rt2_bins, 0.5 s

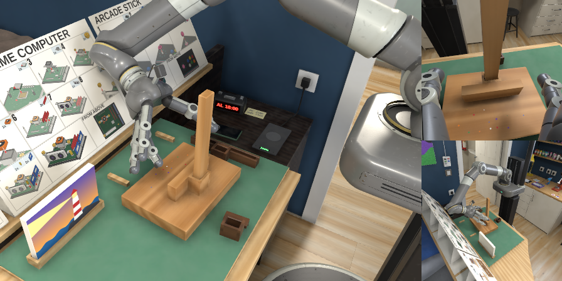R 489 197 158, -87 19 -45, 22 98 -2, 152, tips 0 -90 176, 30 125 157, 0 87 178, -30 125 156. Base. Camera 128 803 709, 35 -71 -61, -87 -49 8

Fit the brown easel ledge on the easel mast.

0 128 108 125 116 106 81 62 128 137 128 128 128 128 128 114 128 128 128 128 128 128 128
